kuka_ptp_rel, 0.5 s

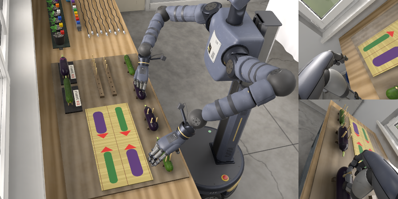R joints 63 43 -88 109 76 -38 -16, 444 -39 824, 4 10 -99, 22 97 11, 0, tips 18 37 105, 19 54 107, 6 45 63, -10 43 56, -22 42 51. L joints 7 121 -35 116 78 -22 47, 428 510 974, 0 0 -100, -97 -22 0, 96, tips 15 12 123, 21 -106 124, 4 -106 125, -13 -107 122, -28 -104 102. Torso joints 679. Base. Camera 653 1295 2042, -13 -71 -69, -99 12 6

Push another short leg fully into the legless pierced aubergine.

R: PTP_REL {A1 1.03, A2 0.86, A3 0.81, A4 2.16, A5 -0.29, A6 -1.00, A7 1.46}
R: GRIP(4.8)
R: SET_thumb({thumb_x -1.2, thumb_y -16.1, thumb_z 7.6})
R: SET_index({index_x -3.0, index_y 15.5, index_z 6.9})
R: SET_middle({middle_x 0.0, middle_y 0.0, middle_z 0.9})
L: PTP_REL {A1 0.45, A2 0.26, A3 -0.59, A4 0.32, A5 -0.27, A6 0.31, A7 0.25}
